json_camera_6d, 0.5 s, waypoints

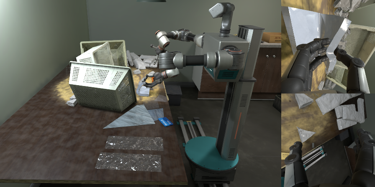R 149 -341 1988, -21 39 90, 27 -86 43, 126, tips 0 -75 145, 23 74 147, 0 74 147, -23 74 147. L 35 -81 1654, -90 35 24, -42 -83 -37, 14, tips 0 19 144, 23 -4 143, 0 -12 145, -23 -3 143. Base. Camera 1429, 1 -91 -41
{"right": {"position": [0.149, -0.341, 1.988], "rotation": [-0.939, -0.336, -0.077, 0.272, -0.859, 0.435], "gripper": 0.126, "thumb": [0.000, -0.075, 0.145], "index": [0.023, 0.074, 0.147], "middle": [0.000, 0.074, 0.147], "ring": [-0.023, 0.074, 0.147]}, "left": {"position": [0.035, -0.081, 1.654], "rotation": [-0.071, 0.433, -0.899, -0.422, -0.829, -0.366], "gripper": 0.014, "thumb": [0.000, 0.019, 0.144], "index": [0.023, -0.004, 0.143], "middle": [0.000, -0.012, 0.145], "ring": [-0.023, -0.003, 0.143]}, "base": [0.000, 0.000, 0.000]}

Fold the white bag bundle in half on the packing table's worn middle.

{"right": {"position": [0.148, -0.340, 1.987], "rotation": [-0.938, -0.337, -0.078, 0.272, -0.859, 0.435], "gripper": 0.126, "thumb": [0.000, -0.075, 0.145], "index": [0.023, 0.074, 0.147], "middle": [0.000, 0.074, 0.147], "ring": [-0.023, 0.074, 0.147]}, "left": {"position": [0.040, -0.070, 1.659], "rotation": [-0.075, 0.427, -0.901, -0.297, -0.872, -0.388], "gripper": 0.001, "thumb": [0.000, -0.011, 0.128], "index": [0.023, 0.006, 0.139], "middle": [0.000, 0.006, 0.139], "ring": [-0.023, 0.006, 0.139]}, "base": [0.000, 0.000, 0.000]}
